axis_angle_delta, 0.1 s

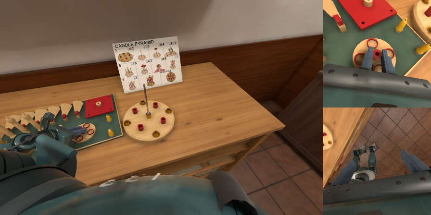R 387 -286 535, 0 0 -100, 0 -100 0, 110. L 284 522 37, 79 -2 -62, -3 -100 0, 20. Base. Head 23 46. Camera 104 31 557, 64 27 -72, 39 -92 0

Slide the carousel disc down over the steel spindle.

left position: 0.0 0.0 0.0; rotation: -0.91 -0.41 -0.04 0.3; gripper: 1.2
base: 0.0 0.0 0.0
head: -0.2 -0.1
